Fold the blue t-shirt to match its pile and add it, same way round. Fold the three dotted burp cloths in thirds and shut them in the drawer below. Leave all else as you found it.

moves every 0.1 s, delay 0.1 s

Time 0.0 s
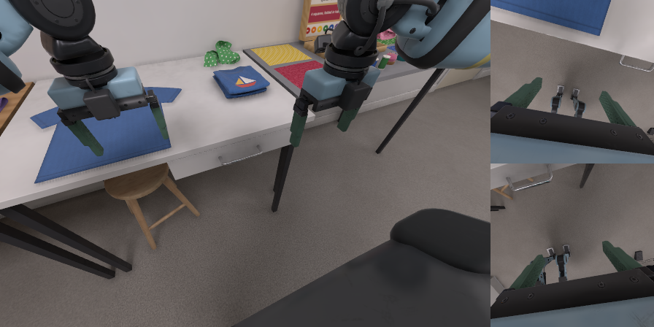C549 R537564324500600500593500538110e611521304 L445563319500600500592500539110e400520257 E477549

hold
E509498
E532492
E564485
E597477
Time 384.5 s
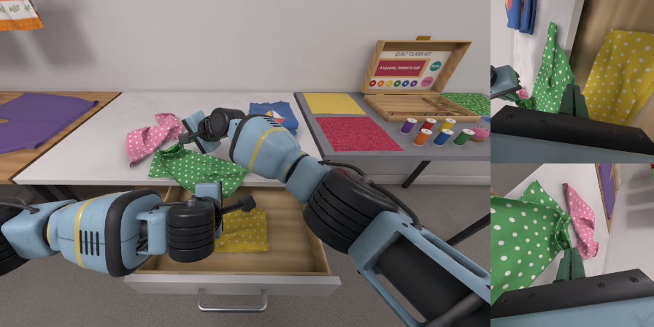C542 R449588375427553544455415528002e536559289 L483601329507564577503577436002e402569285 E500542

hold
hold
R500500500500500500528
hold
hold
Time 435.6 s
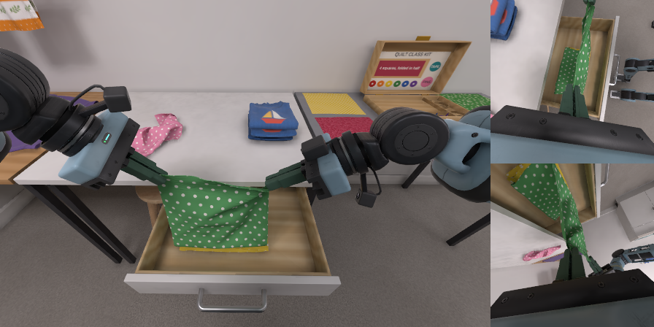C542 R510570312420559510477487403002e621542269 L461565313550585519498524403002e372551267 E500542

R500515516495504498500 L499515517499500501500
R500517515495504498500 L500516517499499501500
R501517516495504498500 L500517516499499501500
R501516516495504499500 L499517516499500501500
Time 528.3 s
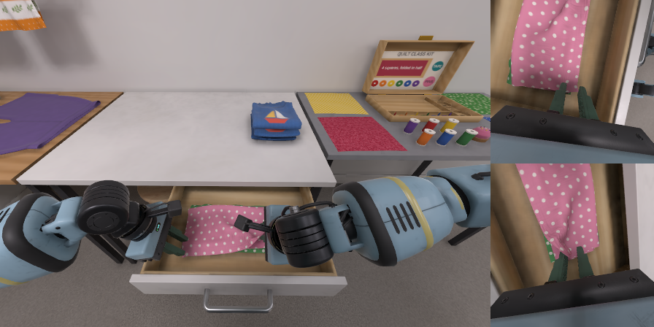C542 R511616311482586548502451587022e596547287 L460618304539591509498511401028e373576258 E500542

R501500494493500500500 L500498500
R501500493492500500500 L500496500
R502499492492500500500 L500495500
R502498491492500500500 L500494500499500501500
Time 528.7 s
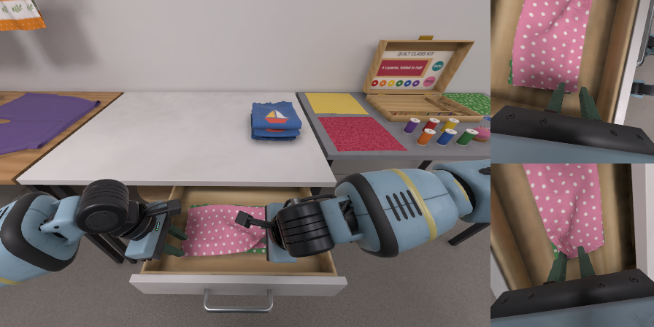C542 R512616309482590541502459591022e596545287 L460617304539591509498511401028e373576258 E500542

R502497490492500500500 L501492499
R502494490492500501500 L501490498500499501500
R503489491493500501500 L501484496e499491504
R504484492496500501500 L502478495500500501500
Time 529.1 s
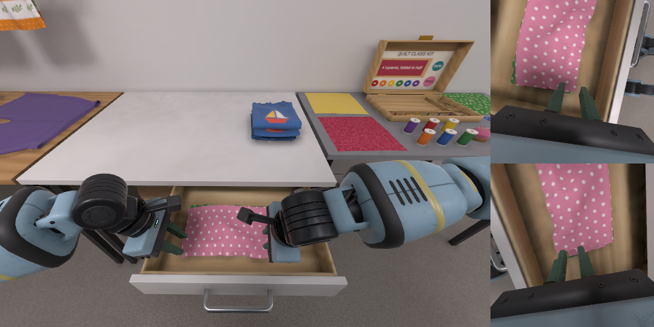C542 R513614304481594528502472596022e599543286 L460613303538592509499510401028e373573260 E500542

R505481494498499502500 L503477493
R507479496498499502500 L505477491500500501500
R508479498e512485493 L508477489501500502500
R509479499500500501500 L510479488501500503500
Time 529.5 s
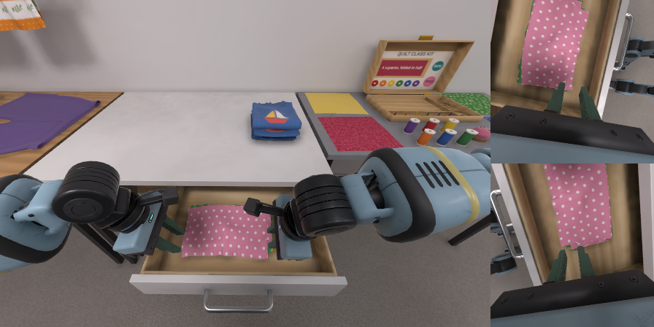C542 R515606302479595525502475597022e602539284 L462604300537593509499510401028e373570262 E500542

R510480499500500502500 L511484487501500503500
R511481499500500502500 L512489486501500503500
R513482499501499502500 L513493485501500503500
R516483499502499502500 L514496485501500503500
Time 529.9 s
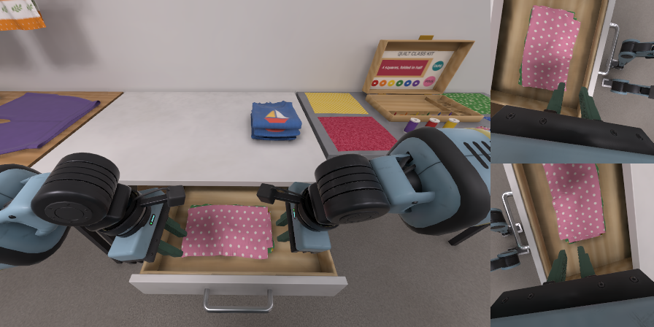C542 R519597301476594525502475597022e608534280 L466596294533594511498512401028e377568268 E500542

R518484499503500502500 L516498485501499504500
R520484499503500501500 L517498485501499504500
R521485499502499501500e522494479 L517499484501500504500
R521486499502499502500e522496477 L517499485501500503500
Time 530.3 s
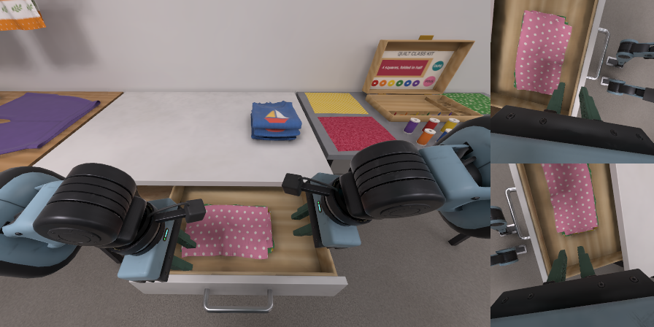C542 R528589300474592528502471596022e620531269 L474595287527595513499514401028e388569277 E500542

R521488500503500502500e520497477 L518500486501500503500
R520489499503500501500e519500478 L517501488501499503500e525496516
R519489500503499501500e518502478 L517503488501499503500e523492516
R519490500503499502500e517503477 L517507488500500503500e522491515
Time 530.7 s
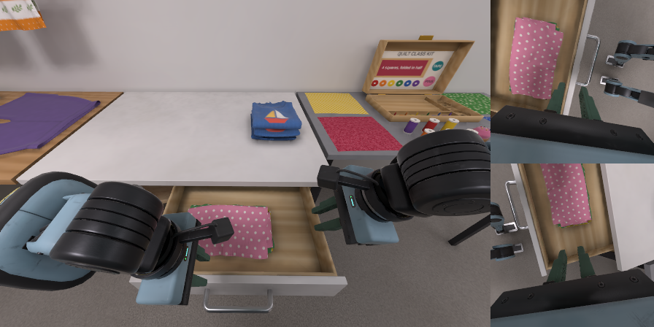C542 R536584300471590532502468595022e626531262 L481595281523596515499516401028e396569282 E500542

R519491500503499502500 L517510490500500503500e522497512
R519492500503499501500 L516513491500500503500e523503509
R519492500503500501500 L516517490500500503500e522501508
R518493499503500501500 L515518491501499502500e520496508
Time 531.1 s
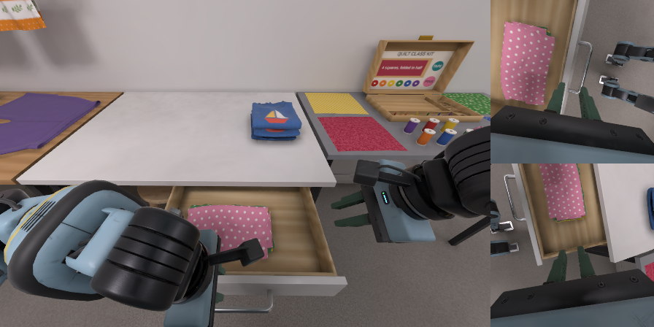C542 R545580300469588535502463593022e634532251 L488599276518597516498516401028e407567288 E500542

R515495500503500501500 L513516494501499502500e517499506
R512496500502500501500 L511513495
R508497500 L507509497500500501500
R505499500501500500500 L504506498
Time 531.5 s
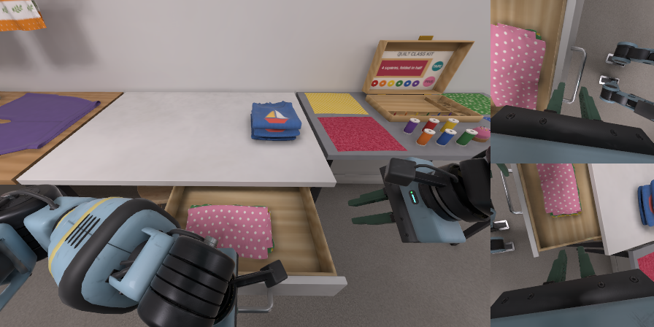C542 R552577300467586539502460591022e638535241 L495607273515598517499517401028e416568290 E500542

hold
hold
hold
hold
hold
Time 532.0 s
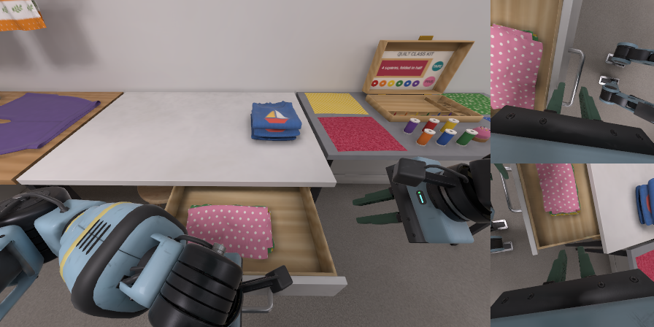C542 R553577300467586539502459591022e639535241 L495608273514598517499517402028e416569290 E500542

L500502500
L500505500
L500506500
L500506500
L500506500
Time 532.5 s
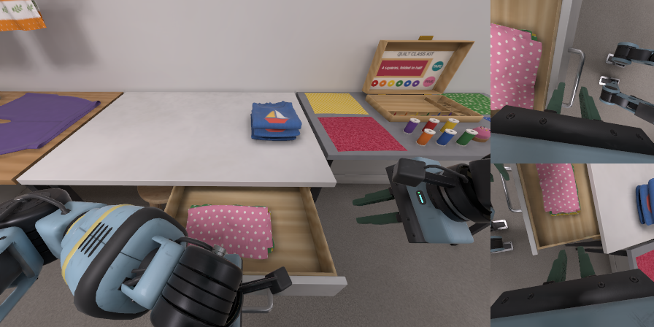C542 R553577300467586539502459591022e639535241 L495610273514598517499517402028e416570290 E500542

L500506500
L500505500
L500505500
L500506500
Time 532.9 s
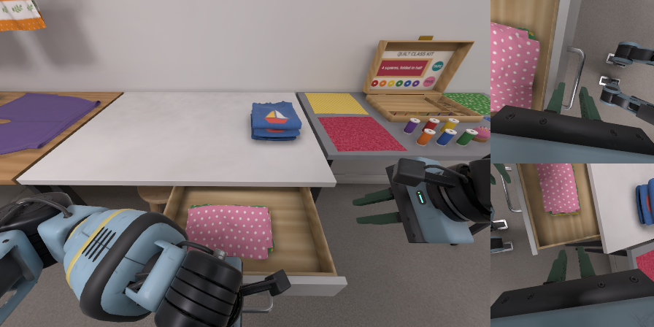C542 R553577300467586539502459591022e639535241 L495613273514598517499517402028e415571289 E500542

L500506500
L500505500
L500505500
L500506500
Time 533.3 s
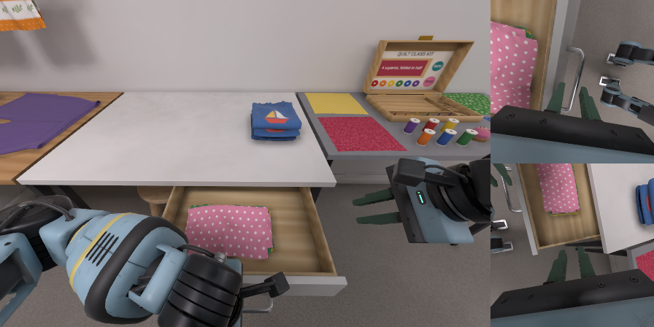C542 R553577300467586539502459591022e639535241 L495615273514598517499517402028e415573288 E500542

L500506500
L500505500
L500505500
L500506500
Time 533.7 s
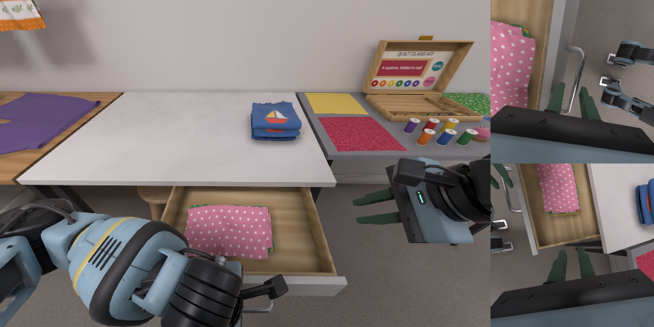C542 R553577300467586539502459591022e639535241 L495618273514598517499517402028e415574288 E500542

L500506500
L500506500
L500505500
L500505500
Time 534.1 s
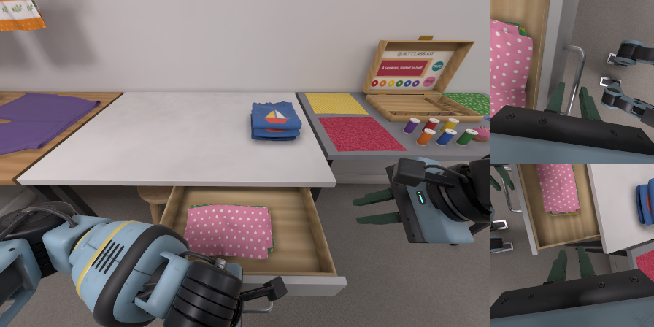C542 R553577300467586539502459591022e639535241 L495620273514598517499517402028e414575287 E500542

L500506500
L500506500
L500505500500501500500
L500505500
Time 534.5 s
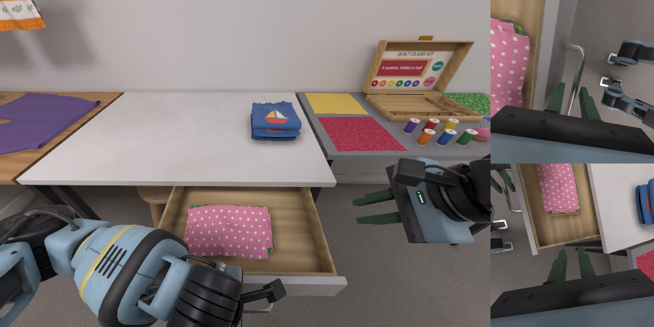C542 R553577300467586539502459591022e639535241 L495623273514598517498517402028e414577287 E500542

L500506500
L500504500
hold
hold
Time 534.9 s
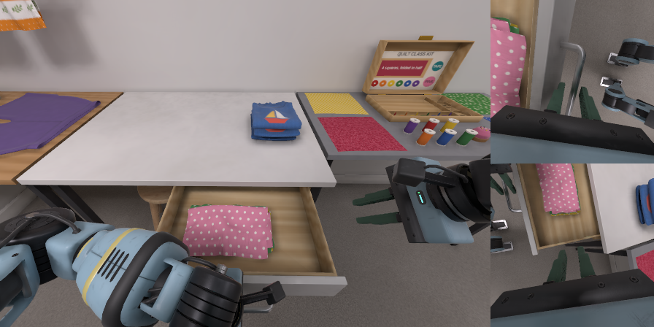C542 R553577300467586539502459591022e639535241 L495625273514598517498517402028e414577286 E500542

L499501500500500500496
hold
L500500500500500500496
L500500500500500500496
hold
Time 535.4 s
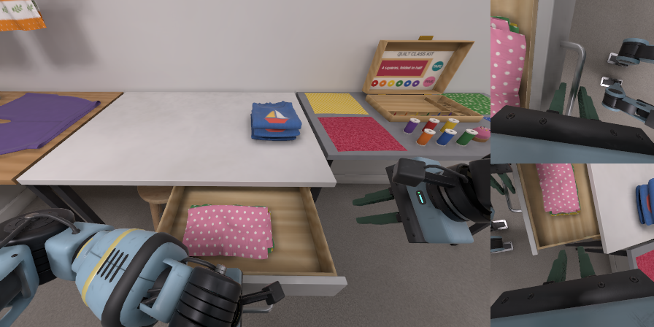C542 R553577300467586539502459591022e639535241 L495625273514598517498517402024e413578286 E500542

L500500500500500500496
hold
L500500500500500500496
hold
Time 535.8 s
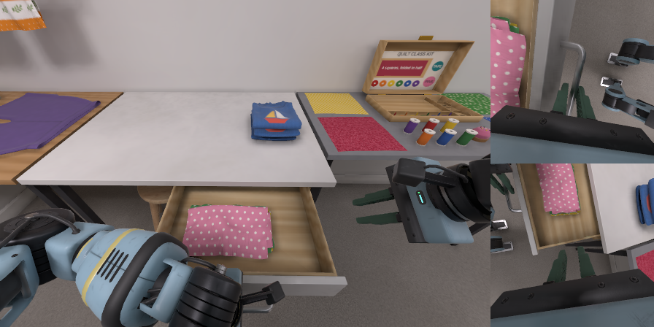C542 R553577300467586539502459591022e639535241 L495625273514598517498517402016e413578286 E500542

L500499501500500500497
hold
L500499501500500500497
L500499501501500500497
L500499501501500500497
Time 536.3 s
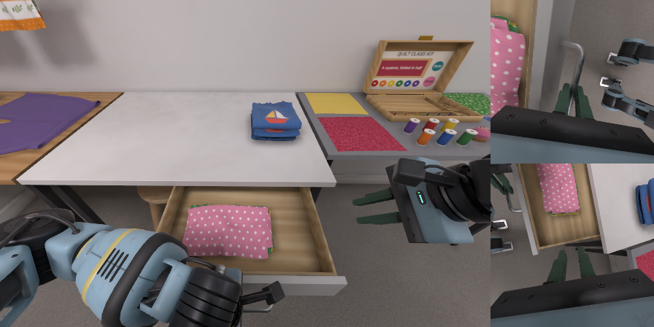C542 R553577300467586539502459591022e639535241 L495625273514598517498517402012e413578286 E500542

L500499501500500500497
L500499501500501500497
L500499501500501500497
hold
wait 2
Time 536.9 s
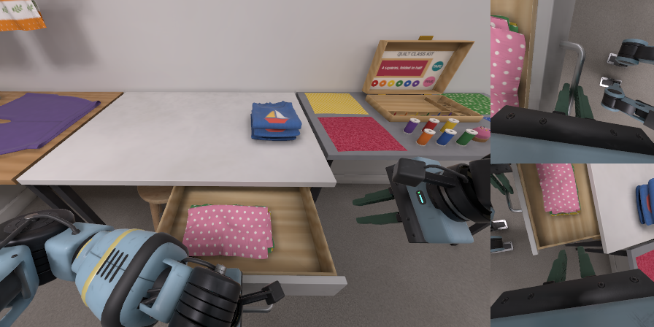C542 R553577300467586539502459591022e639535241 L495625273515598516499517401012e413578286 E500542

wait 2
L500499502501501501500
L500499505502501501500
L501499509503500500500
L501499512505501500500
L501499515507501500500
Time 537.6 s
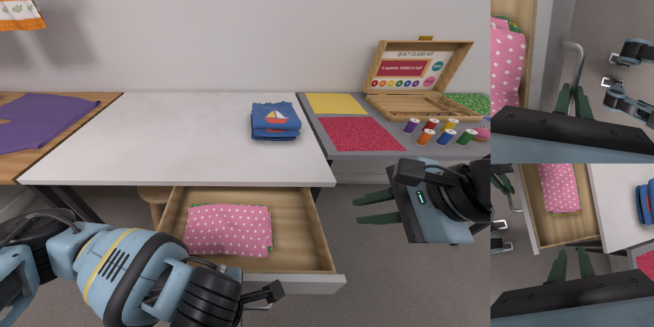C542 R553577300467586540502459591022e639535241 L495625275514597519499519402012e414577286 E500542

L501499518507501500500
L501499520508501500500e497492504
L501499520508501499500
L501499520508501500500
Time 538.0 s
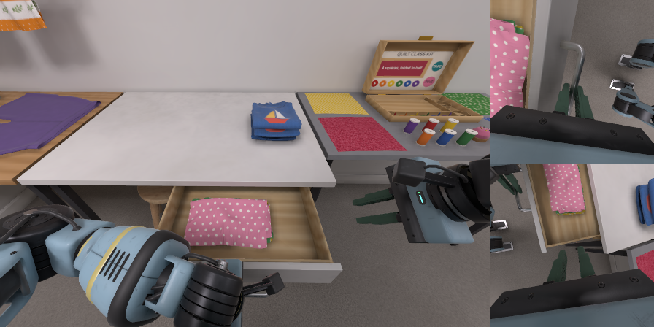C542 R553577300467586539502459591022e639535241 L495625281514595527498528404012e414575287 E500542

L501499520508501500500
L501499519509501500500
L501499519509501500500
L501499519508501500500
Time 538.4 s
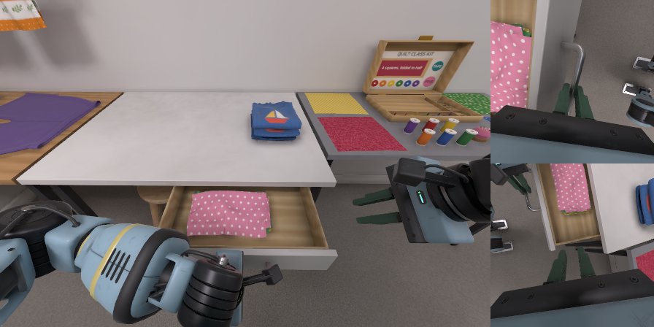C542 R553577300467586540502459591022e639535241 L496624289514591539499540408012e413574288 E500542

L501499518508501499500
L501499518508501499500
L501499518508501500500
L501499519509501500500
